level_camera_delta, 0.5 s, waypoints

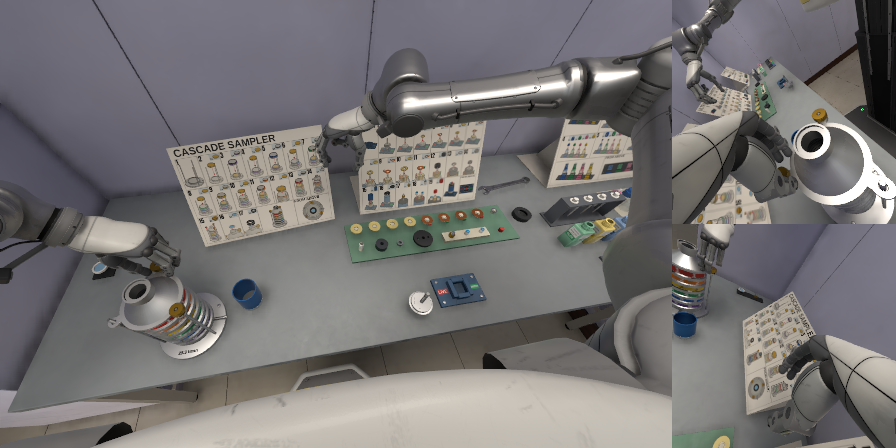R 13 410 482, 0 100 0, -93 0 36, 57, tips 13 14 134, 25 88 136, 7 88 135, -11 44 71. L -370 475 229, 0 100 0, -98 0 -19, 29, tips 15 -28 135, 26 -73 136, 7 -74 136, -11 -44 71. Base. Camera 1483, 0 81 59, 100 0 0

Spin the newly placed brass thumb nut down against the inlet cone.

R499502503500500500499t500500500i500500500m500499500r500500500 L477500518500500500499t500500500i500499500m500500500r500500500 B500500500
